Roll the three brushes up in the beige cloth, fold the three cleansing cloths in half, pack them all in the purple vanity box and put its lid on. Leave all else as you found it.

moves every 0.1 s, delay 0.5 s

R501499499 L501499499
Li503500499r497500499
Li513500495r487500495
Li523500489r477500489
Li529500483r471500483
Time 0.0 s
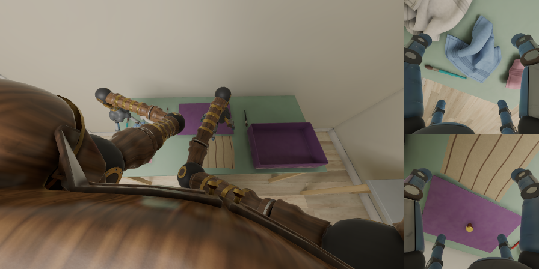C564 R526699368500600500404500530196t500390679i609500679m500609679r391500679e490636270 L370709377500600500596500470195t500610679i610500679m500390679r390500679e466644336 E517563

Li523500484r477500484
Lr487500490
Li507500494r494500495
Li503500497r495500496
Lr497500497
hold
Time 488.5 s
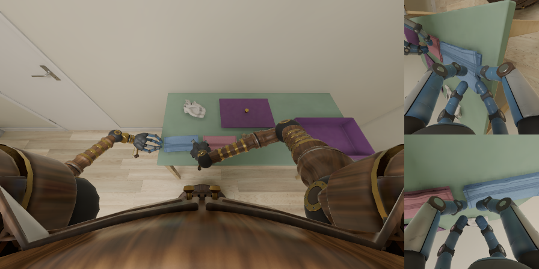C563 R493728345484577562437444554032t500474679i525500679m500525679r475500679e598633323 L419732350577563506459557429031t500525679i525500679m500475679r475500679e353633257 E500562

R504489509504492490500 L499485507501500494500t500502500i503500500m500498500r498500500
R503492507503493492500 L500488504501500495500t500502500
R503495503502494494500 L500492502500500496500r499500500
hold
hold
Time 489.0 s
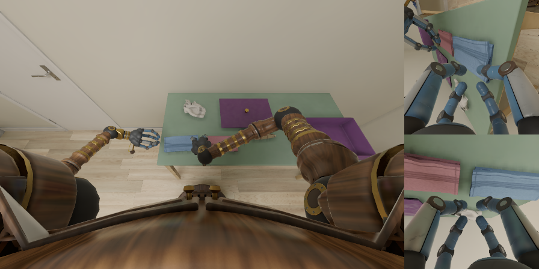C563 R495720351487575565419454537033t500474679i526500679m500526679r474500679e594622333 L417722354584554506466561429037t500528679i528500679m500472679r472500679e354633259 E500562

hold
R501499500
hold
L502499500
hold
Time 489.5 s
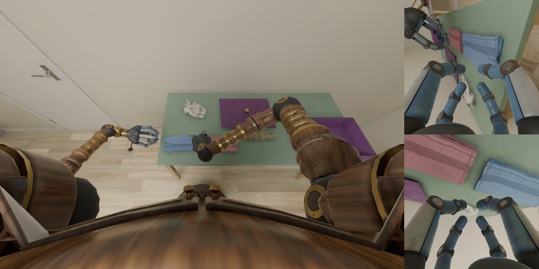C563 R496716354489574567410464525035t500473679i527500679m500527679r473500679e590615338 L417717357588547506470564429041t500531679i531500679m500470679r470500679e355633261 E500562

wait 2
R502498499498500503500t500499500i501500500m500501500r499500500 L502498501500499500500
R504497500495500507500 L504498504500497500500t500499500i499500500
R507496501492501509500 L507497509500496500500
R509495501491501510500t500499500i501500500m500501500r498500500 L510496513500496501500
R510494502490500512500e534482494 L512496518500495501500
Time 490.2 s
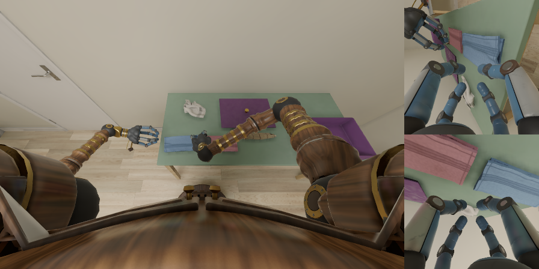C563 R496716355489574567410464525035t500473679i527500679m500527679r473500679e590615338 L417717357588547506471564429041t500531679i531500679m500470679r469500679e355633261 E500562

R512492503489500513500 L514496521499494501500
R513491502488500514500 L515496524499494501500e504501515
R514491503488500515500t500499500i501500500m500501500 L516495527500494501500m500501500r501500500e505501517
R515491504487500515500 L518495529500493501500e507502518
R516491504487500515500 L519495530500493500500e508502519
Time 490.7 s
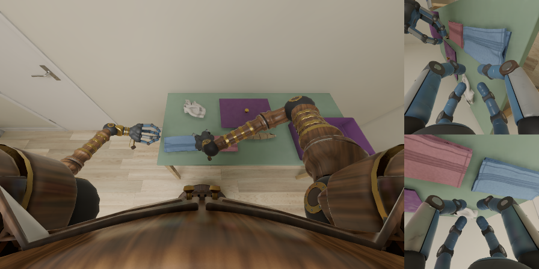C563 R498715355479579558416455531037t500472679i528500679m500528679r472500679e601612336 L420716362587547511474564427041t500530679i530500679m500470679r469500679e356634262 E500562

R516491504487500515500 L519495530500493500500e508502520
R516491504487500516500t500499500i501500500m500501500r499500500 L519496530500493501500t500499499i498500499m500501499r502500499e509502520
R515492504487500516500 L520496530500493501500t500499500i499500500m500501500r501500500e509502519
R515493504488500515500 L520496528500493501500e509501519
R513494504489500514500 L518497526500493501500e509501518
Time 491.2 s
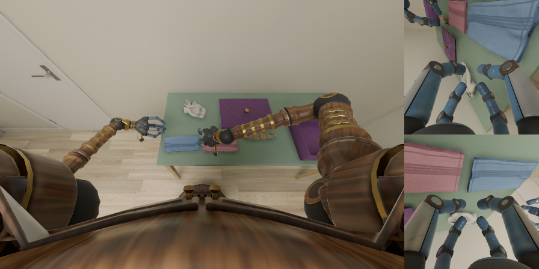C563 R504711356459582540430443543039t500471679i529500679m500529679r471500679e621601329 L428714378585548519482562424040t500530679i530500679m500470679r470500679e358635269 E500562

R513495504489500513500t500499500i501500500m500501500r499500500 L517497525500493501500e510501517
R512496504492499513500 L517499523500493500500e511502517
R511497504496498513500 L517501523500493500500
R511498503497497514500 L518503523500493501500
R511497504497497514500i501500500m500501500 L520504524500493501500
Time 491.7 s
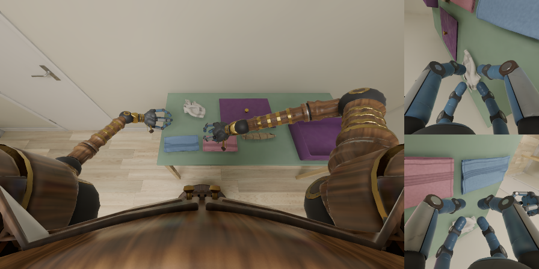C563 R511706358437574523448438558041t500470679i530500679m500530679r470500679e634590323 L438713395582550529490561422038t500529679i529500679m500471679r471500679e362635279 E500562

R512498505497498514500 L520506525500493501500
R511499505497498514500 L521508525500493501500e517502522
R510498504497497514500 L521509524500493501500e518501523
R510498504497497513500t500499500r499500500e497520495 L520509524500492501500e521502522
R510498504497498513500e499526490 L519509523501492501500e522503520
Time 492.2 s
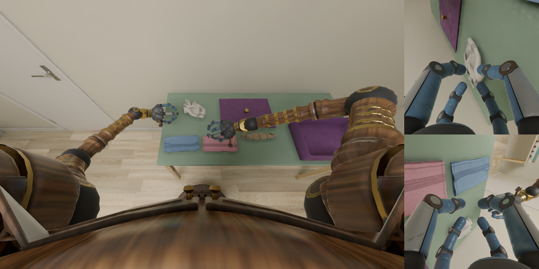C563 R516704360420558513462433564042t500469679i531500679m500531679r469500679e637586321 L447714409578550538499560420038t500529679i529500679m500471679r471500679e367636288 E500562

R509499503498498512500e498529489 L519508521501493501500t500499500i499500500m500501500r501500500
R508499503498498512500e497531487 L518508519500494501500
R507499503498498511500i501500500m500501500e495532487 L516508518500494501500
R505500502498498510500e494532487 L513507515500494501500
R504499502498499510500e492531488 L510505511500494501500
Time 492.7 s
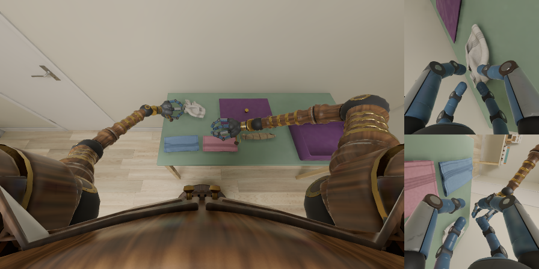C563 R522703363407537506476430567044t500468679i532500679m500531679r469500679e637593318 L458719423572552547509560420038t500529679i529500679m500471679r471500679e377637299 E500562

R502500501498499509500e491527490 L507503507500495501500
R501500501499499507500 L504501504500496500500
R500499500499500504500 L502500501
hold
hold
